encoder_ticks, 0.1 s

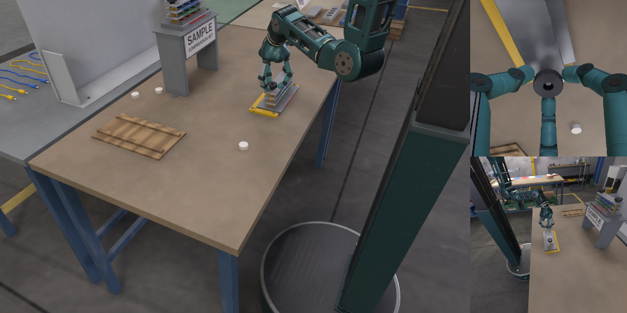R joints 31 -6 107 -12 -63 -162, 350 -188 904, 0 0 -100, -67 74 0, 36, tips 0 -27 152, 23 13 152, -23 13 152. Torso joints 828. Base. Camera -4 763 1442, 36 -67 -65, -89 -45 -2
2405,1976,3269,1914,1335,209,36,0,-27,152,23,13,152,-23,13,152,828,0,0,2048

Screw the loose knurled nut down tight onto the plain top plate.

2408,1976,3268,1923,1340,194,29,0,-23,153,20,12,153,-19,11,153,828,0,0,2048
